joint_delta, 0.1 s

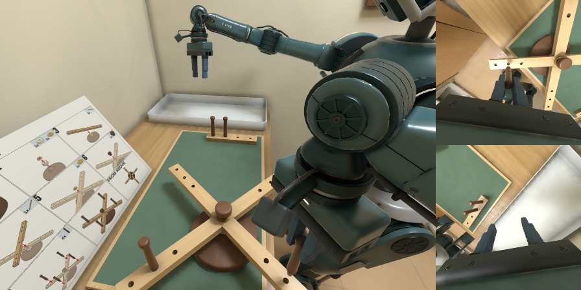R joints 97 37 -74 56 -85 106 -30, 581 -288 230, 0 21 -98, 78 -61 -13, 54. L joints 128 94 -104 130 -75 110 -109, 280 380 196, 0 0 -100, 53 -85 0, 16. Torso joints 376. Base. Camera 363 548 474, 14 -81 -57, -99 -16 -2

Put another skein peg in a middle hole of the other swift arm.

L496502498499495496496484 B500500500
